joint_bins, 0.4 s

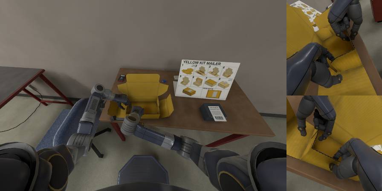R joints -7 24 -63 94 -24 -96 73, 412 47 56, 15 -6 -99, 98 -16 15, 0, tips 15 41 122, 17 52 122, 6 45 62, -10 43 56, -22 42 51. L joints 30 33 -34 67 68 -93 -76, 481 123 44, -10 -23 -97, -13 97 -22, 21, tips 15 -22 125, 15 -72 125, 6 -44 74, -10 -40 66, -21 -39 59. Torso joints 610. Base. Head 0 52. Camera 105 0 665, 62 0 -78, 0 -100 0

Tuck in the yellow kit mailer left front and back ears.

127 129 129 126 129 128 128 0 128 128 128 128 128 128 128 128 128 128 128 128 128 128 128 124 134 128 119 131 122 137 20 128 120 128 128 135 128 128 128 128 128 128 128 128 128 128 128 128 128 128 128 128
